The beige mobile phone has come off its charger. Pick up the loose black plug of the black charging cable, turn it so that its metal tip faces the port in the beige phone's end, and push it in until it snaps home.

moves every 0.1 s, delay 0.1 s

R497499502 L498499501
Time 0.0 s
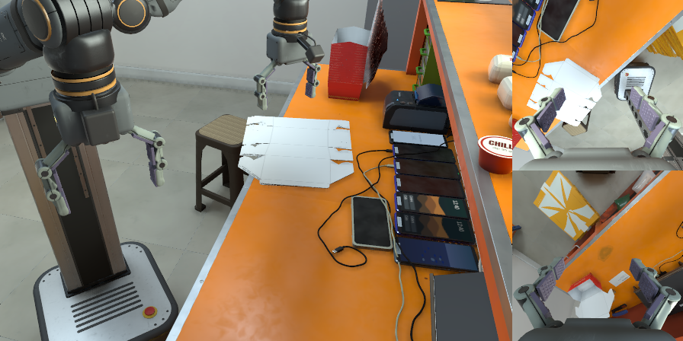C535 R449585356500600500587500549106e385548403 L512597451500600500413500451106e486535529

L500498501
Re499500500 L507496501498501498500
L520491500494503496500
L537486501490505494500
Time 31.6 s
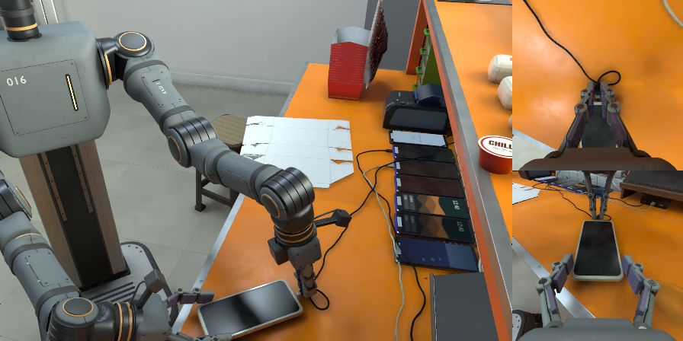C535 R477658364586538534537500407083e373629405 L518656381519598507537500407010e462615443

L493499499
L493499499
hold
hold
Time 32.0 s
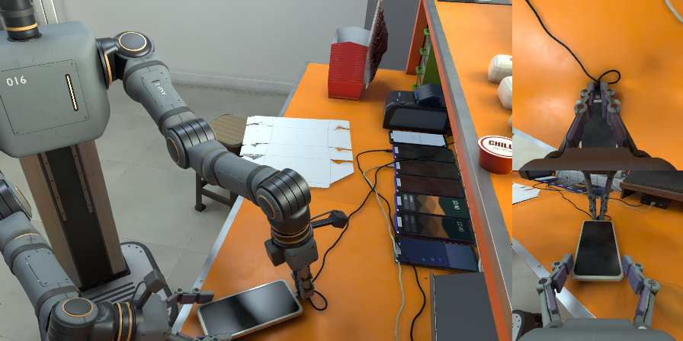C535 R477658364586538534537500407083e373629405 L516656380520598507537500407010e461616443

hold
L495498500
L493498499
L491499498
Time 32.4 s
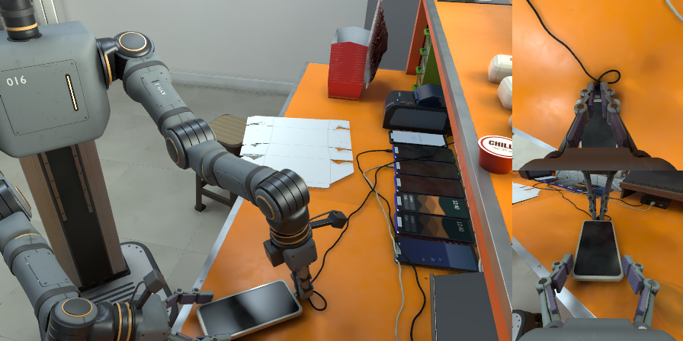C535 R476658364586538534537500407083e373629405 L516656380520598507537500407010e461616443

L489499497
L488498497
L488498497
L488498497
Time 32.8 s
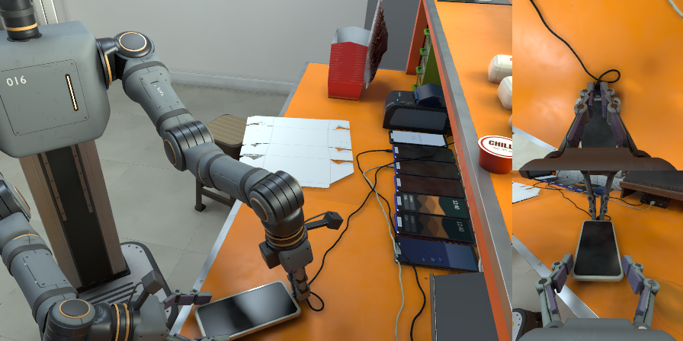C535 R476658364585539535538500407083e373630405 L514656379521597508538499407010e460617443

L488498496
L490498497
hold
hold
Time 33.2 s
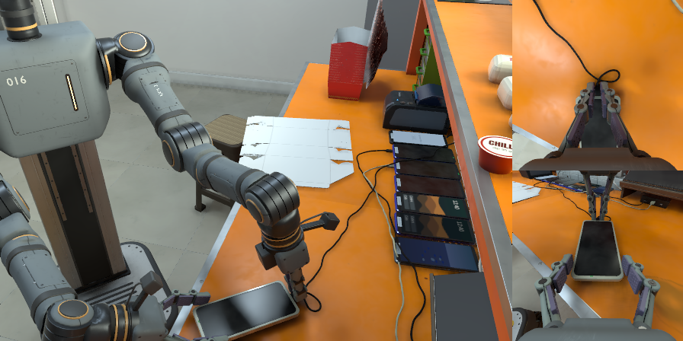C535 R475658363585539535538500407083e372630405 L513657379522597508538499407010e459617442

hold
L498498501
R505498505501501498500 L503498503
L506498504
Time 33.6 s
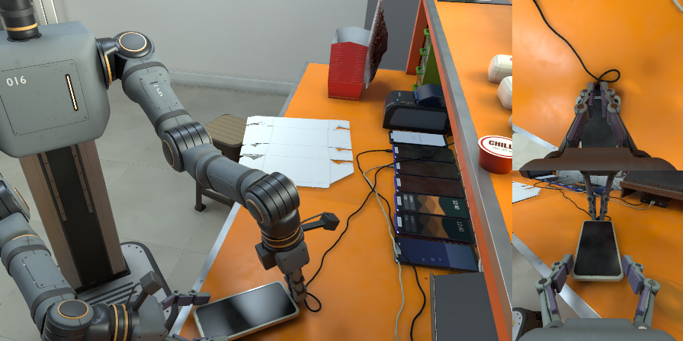C535 R475658364585539535538500407083e372630405 L513657379521597508537500407010e459617442

R502498504 L506498504
L504498503
hold
hold
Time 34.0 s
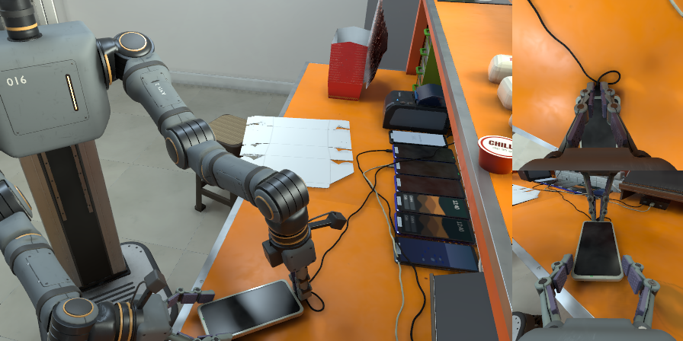C535 R477658365586537534537500407083e373630406 L515657380519598507537500407010e460616443

hold
L500499502500500499514
hold
hold
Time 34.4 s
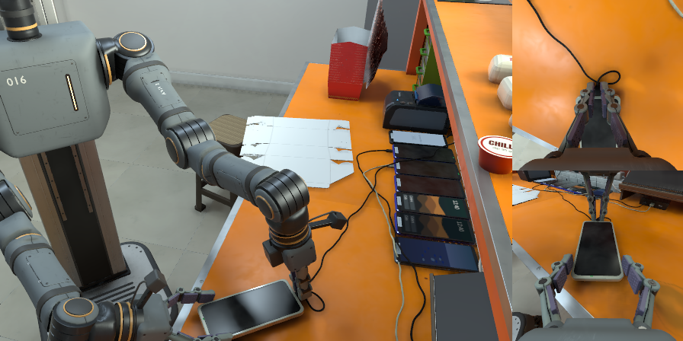C535 R477658365586537534537500407083e373630406 L516657380519598507537500407010e461616443

L500498502
hold
hold
R498499501 L498495501
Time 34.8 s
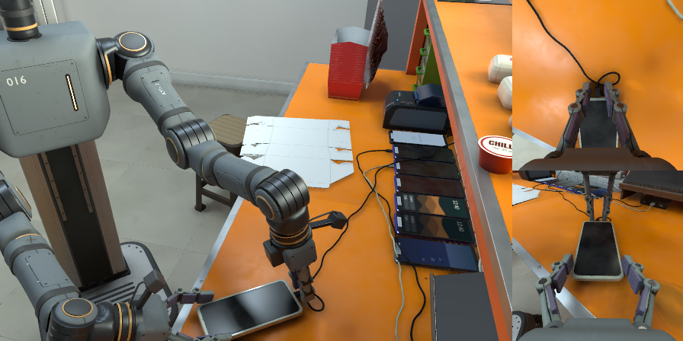C535 R477658364586538534537500407083e373630406 L516657380519598507537500407024e461616443

R498502501 L498490501
R498504501 L498485501500500499540
R498504501 L498482501500500500540
R498503501500500500517 L496483500500500499540
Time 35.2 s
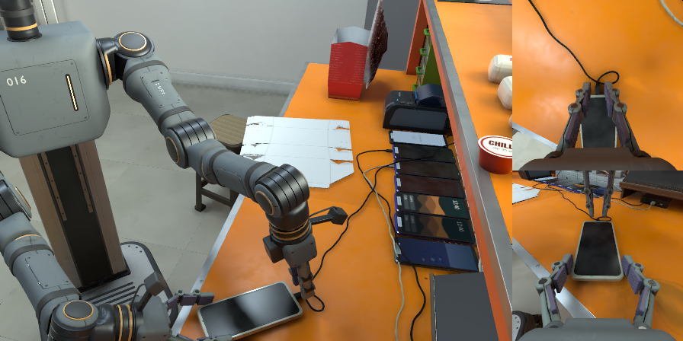C535 R477659364586537534537500407083e373629405 L516653380520598507537499407024e461615443

L493487499500500499540
L488493497501500498540
L484497495501500498540
L479500494501500498538
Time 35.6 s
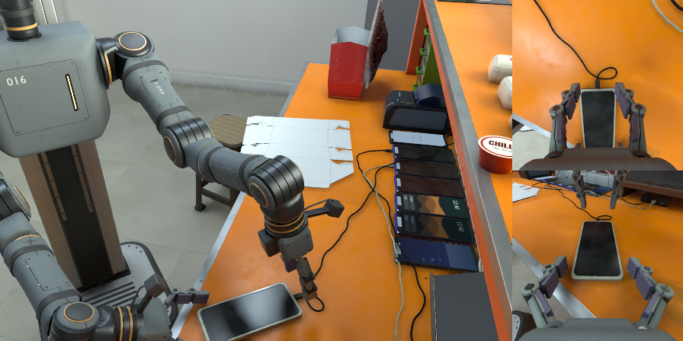C535 R477660364586538534537500407100e373629405 L514650379521597508537499407069e460615442

L476502492501500497500
R495498501 L474503492502500496500
R489495498 L473504490502500496500
R481492494 L474504491502500497500
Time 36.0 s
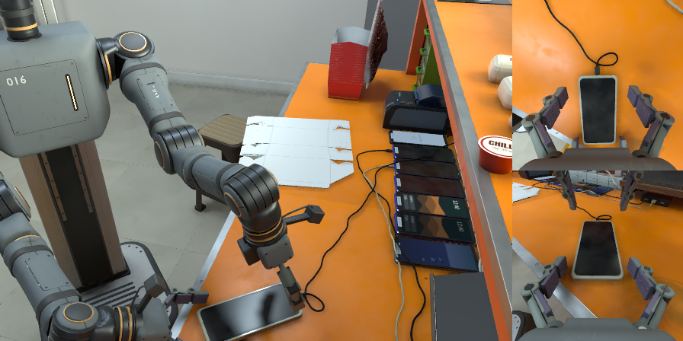C535 R476660364586538534537500407100e373629405 L506651376525596509537499407100e455618440

R473489490 L477505492502500497500
R466487488 L480504494501500497500
R460484486 L483504495
R457483485 L487504496500500498500
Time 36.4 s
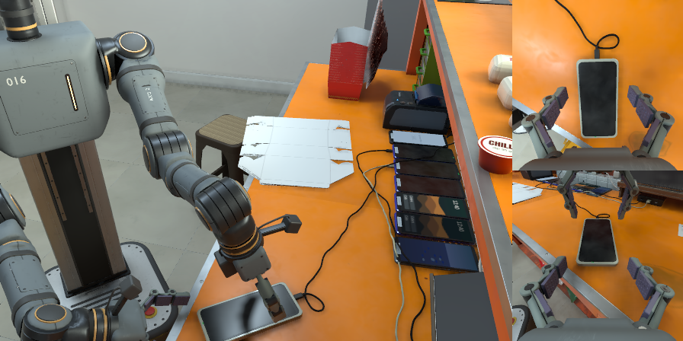C535 R467657360586538534537500407100e369634406 L498653373528595511537500407100e449619438

R456483484 L490504497
R465487488 L493504499
R479491493
L498500501500500500500
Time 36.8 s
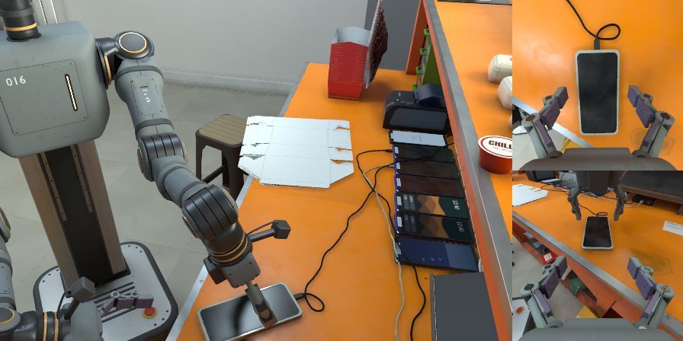C535 R452651355586538534537500407100e360640404 L495655372530595511537499407100e446621438

hold
hold
hold
hold
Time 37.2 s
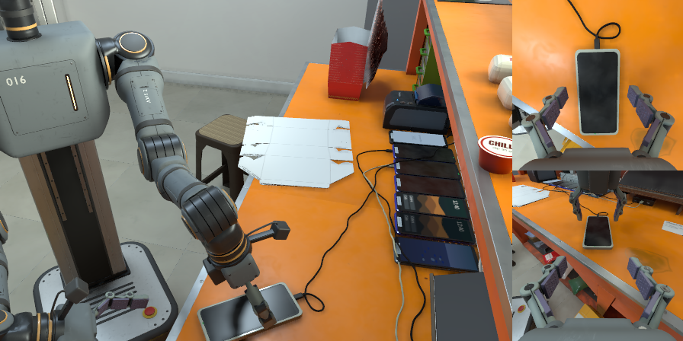C535 R452651355586537534537500407100e360640404 L495655372530595511537500407100e446621438

hold
R500499500
hold
hold
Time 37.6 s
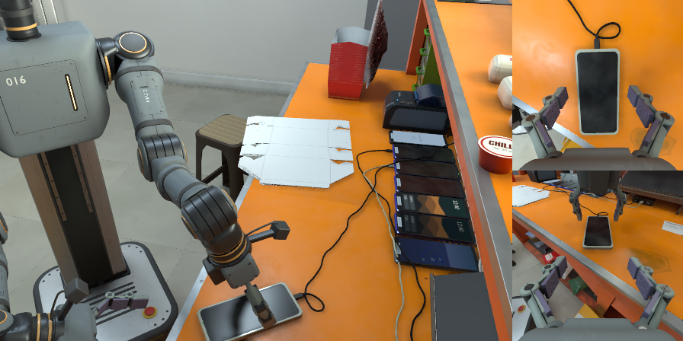C535 R452651355586537534537500407100e360639404 L495655372530595511537500407100e446621438

hold
L498505500
L497512499
L497516499501500501500
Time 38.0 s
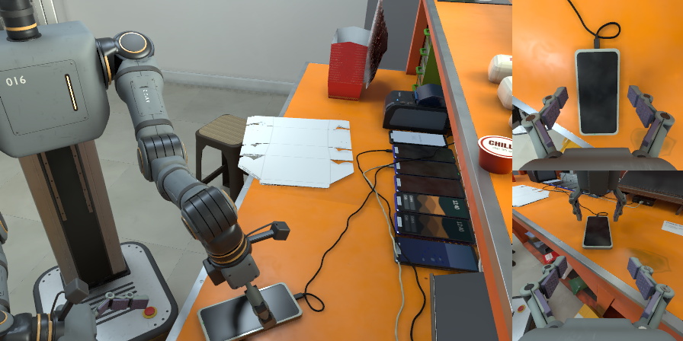C535 R452651355586537534537500407100e360639404 L495656371530595511537500407100e445621438

L498514500
L499508501
L499503502
hold
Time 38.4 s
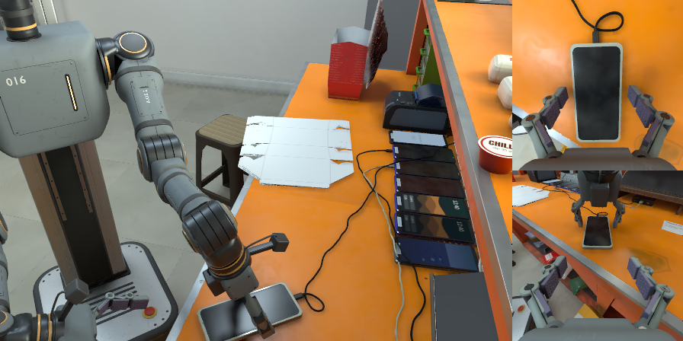C535 R452651355586537534537500407100e360639404 L494660371529595512537501407100e445621438

L499499502499500500460
L499499501499500500460
L499499501500500500460
L499499501500500500460
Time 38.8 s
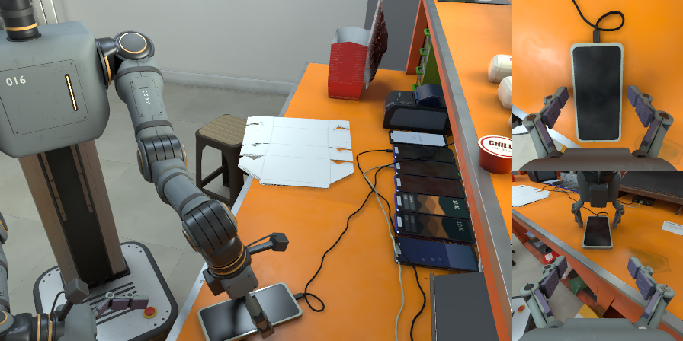C535 R452651355586537534537500407100e360639404 L494661371529595512537500407095e445622438

L499499501500500500460
L499499501500500500490
L499499501500500500490
L499499501500500499490
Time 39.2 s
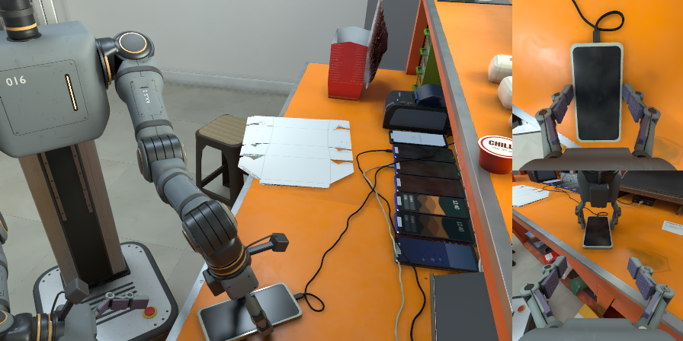C535 R452651355586537534537500407100e360639403 L494660371529595512537501407083e445622438

hold
hold
L500499502
hold
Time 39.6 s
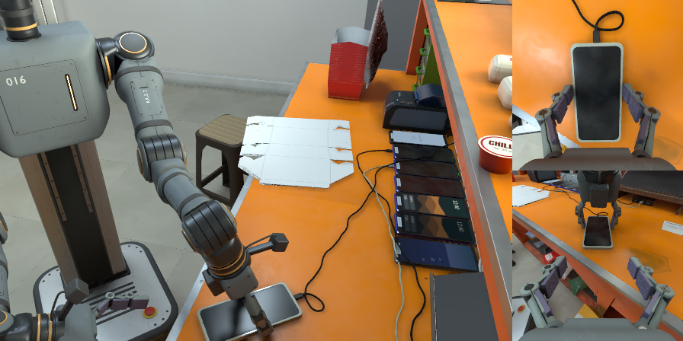C535 R452651355586537534537500407100e360639403 L494660371529595512537500407083e445622438

hold
hold
hold
hold
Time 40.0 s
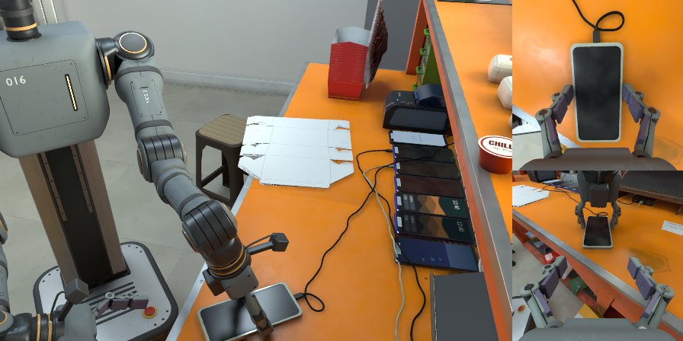C535 R452651355586537534537500407100e360639404 L494660371529595512537500407083e445622438

hold
hold
L501499501
hold
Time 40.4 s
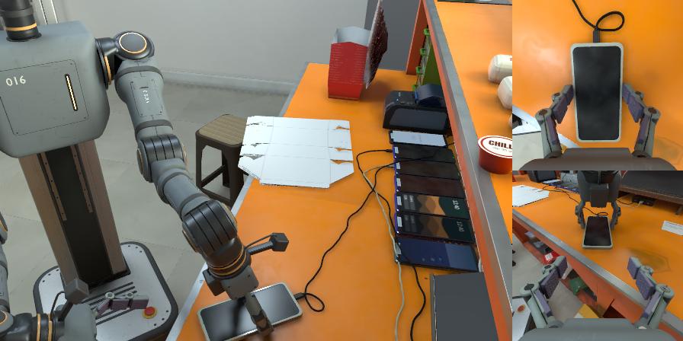C535 R452651355586537534537500407100e360639404 L494660371529595512537500407083e445622438

hold
L499499501
hold
L501497503500502500500
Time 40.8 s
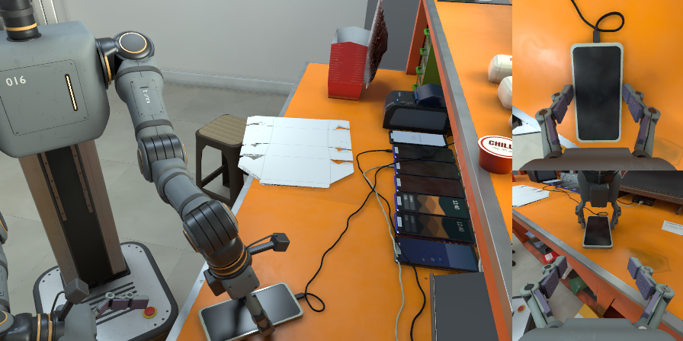C535 R452651355586537534537500407100e360639403 L495660371529595512537500407083e446621438

L504492507500505500500
L511488513500510500500
L516486518500516500500
L521488522500521500500
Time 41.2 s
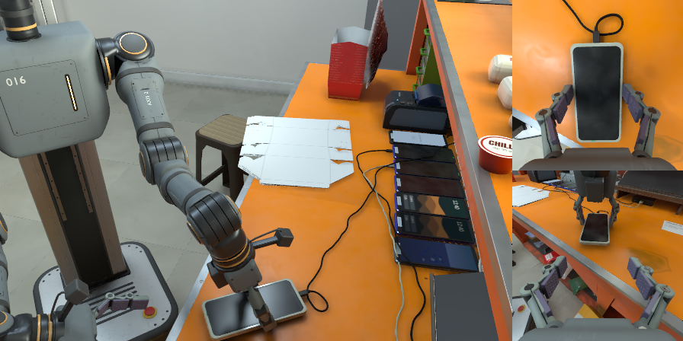C535 R452651355586537534537500407100e360639403 L498658374530595508527500404083e447626441

L523490524500523500500
L524492524500523500500
L523494524500523499500
L523495524500523499500
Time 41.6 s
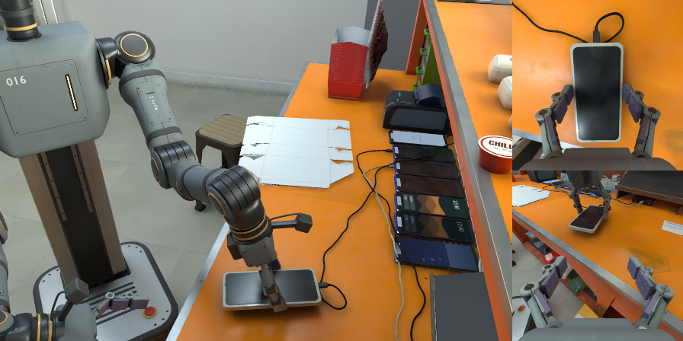C535 R452651355586537534537500407100e360639403 L505655381531595500502500400083e450631446

L523496524501523499500
L523496524501523500500
L523497524501523500500
L523497524500523500500
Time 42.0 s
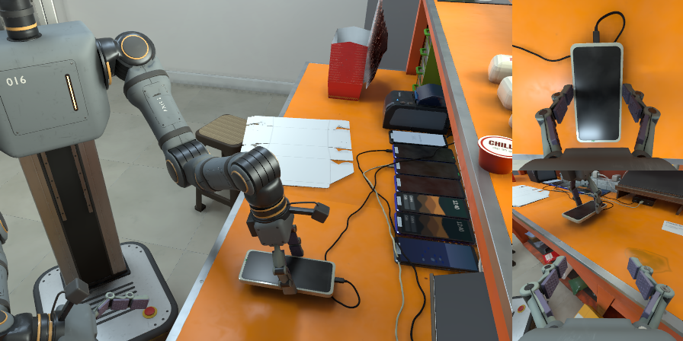C535 R452651355586537534537500407100e360639403 L515654391530595491470500405083e459637457

R499499501 L523497525500523500500
L522497524500523500500
L522498524500523500500
L522498524500523500500
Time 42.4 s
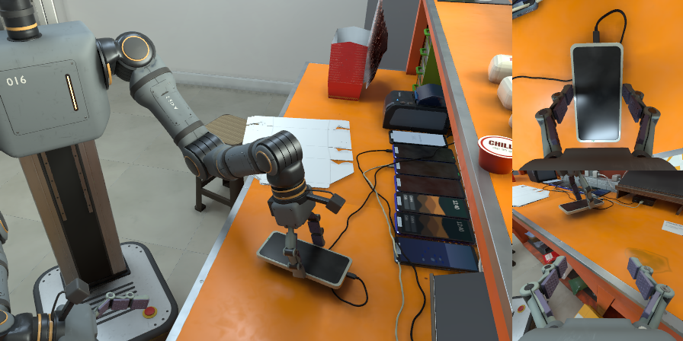C535 R453651355586538534537500407100e360639403 L522654398527595484447500415083e465638466

L523498524500523500500
L522498525500523500500
L522499525500523500500
L522500525500523500500
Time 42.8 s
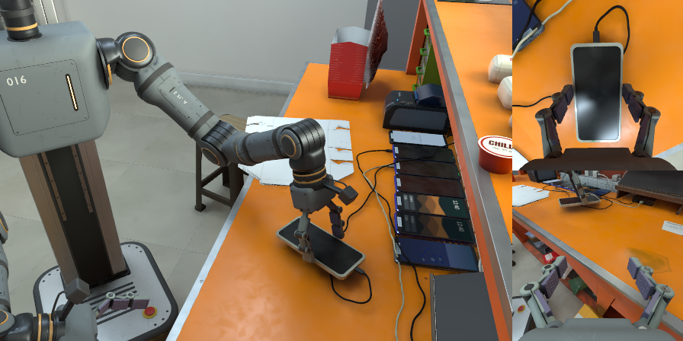C535 R453651355586538534537500407100e360639403 L530654406521595477425500434083e474636477

L522500524500523499500
L522500524500523499500
L522500524500523499500
L522500524500523500500
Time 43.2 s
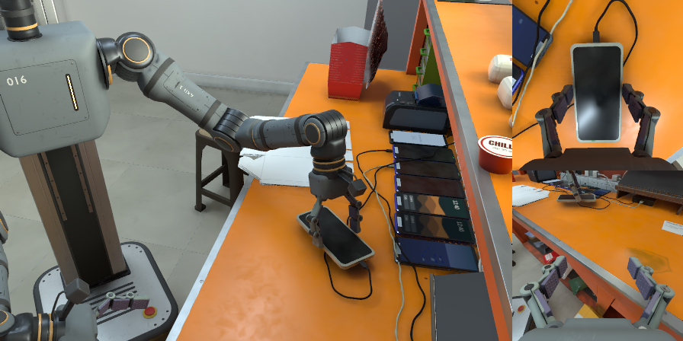C535 R453651355586538534537500407100e360639403 L539655415513595471408501461083e482631489

L522501524500523500500
L522502525500523500500
L522503525500523499500
L520504524500522499500
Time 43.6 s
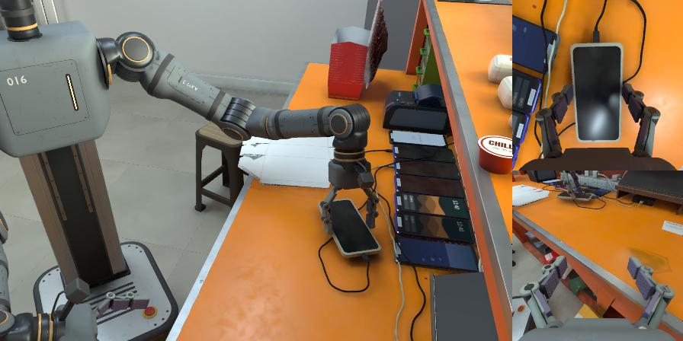C535 R453651355586538534537500407100e360639403 L547656422504595469401500485083e485627492

L518505521500520499500
L514506517500516499500
L509507512500510499500
L504506507500506499516
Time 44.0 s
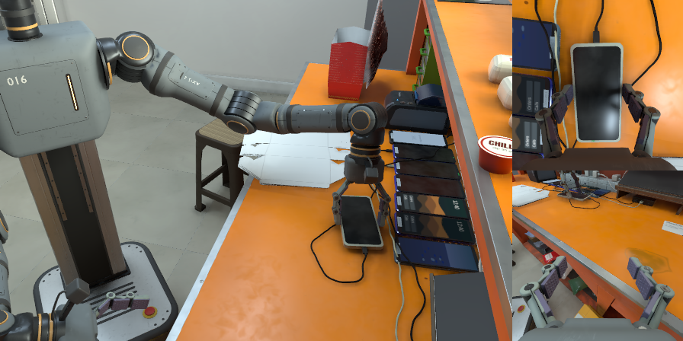C535 R453651355586538534537500407100e360639403 L554660430497595468400500510083e488621491

hold
L500502502
hold
hold
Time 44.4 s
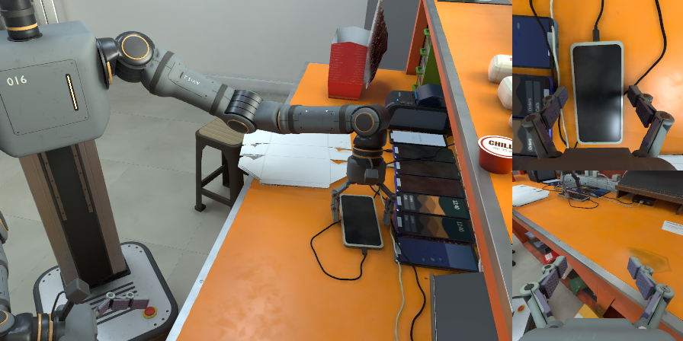C535 R453651355586538534537500407100e360639403 L554661430496595468401500512100e488621491

hold
L498494501
L497487501
L495476502
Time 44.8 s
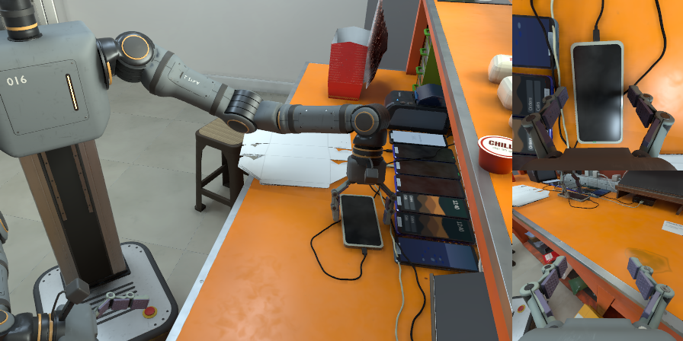C535 R453651355586538534537500407100e360639403 L554660431497595468401501512100e488621491

L491467504
L488462506
L486460508
L487467507
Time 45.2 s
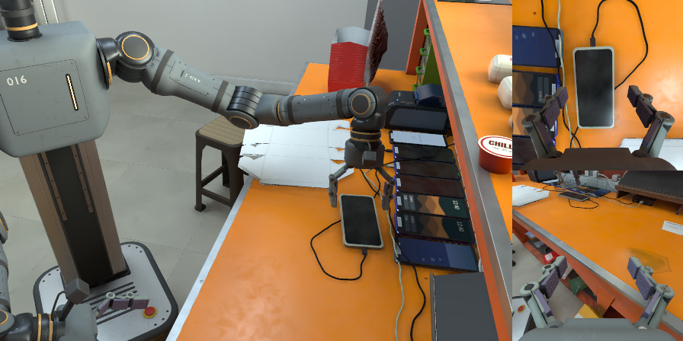C535 R453651355586537534537500407100e360639403 L551648432497595468401501512100e489619495

L491479504
hold
hold
L499499501
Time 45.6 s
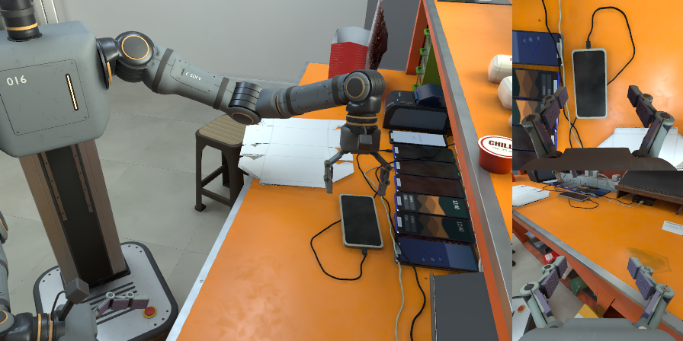C535 R452651355586538534537500407100e360639403 L549643433497595468401501512100e490618496

hold
hold
hold
L498498500
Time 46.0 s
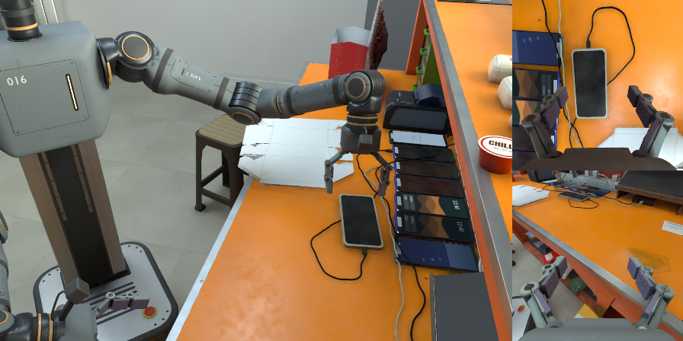C535 R453651355586538534537500407100e360639403 L550643433497595468401501512100e490618496

hold
hold
hold
hold
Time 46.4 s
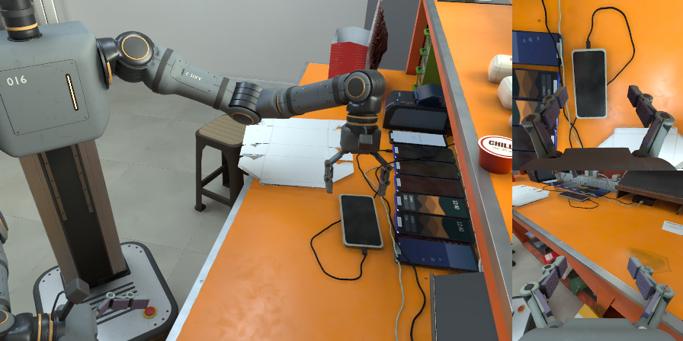C535 R453651355586538534537500407100e360639403 L549642433497595468401501512100e490618496

hold
hold
hold
hold
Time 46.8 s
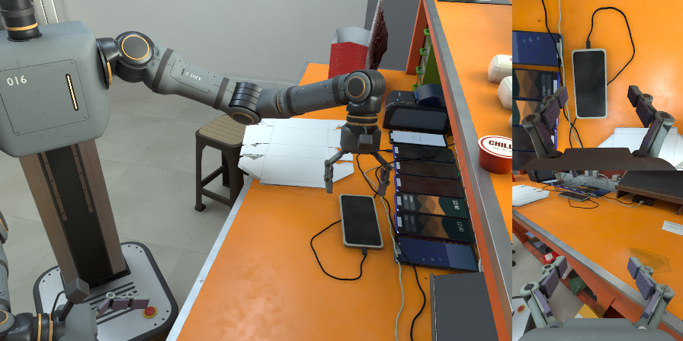C535 R453651355586538534537500407100e360639403 L549642433497595468401501512100e490618496

hold
hold
hold
hold
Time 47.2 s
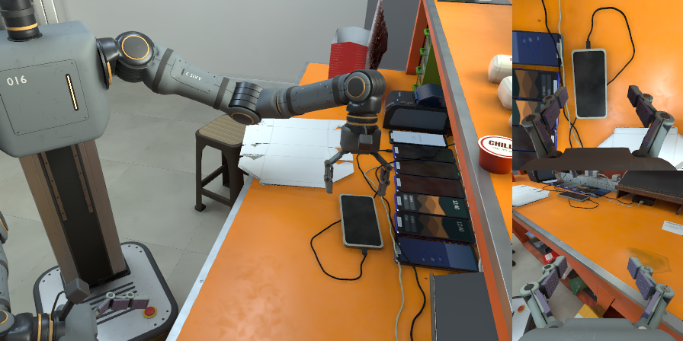C535 R453651355586538534537500407100e360639403 L549642433497595468401501512100e490618496

hold
hold
hold
hold
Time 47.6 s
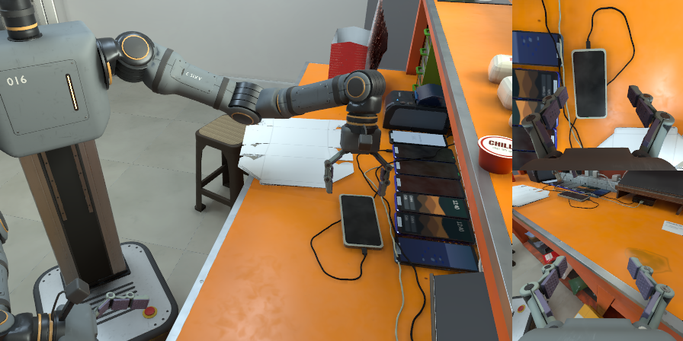C535 R453651355586538534537500407100e360639403 L549642433497595468401501512100e490618496

done
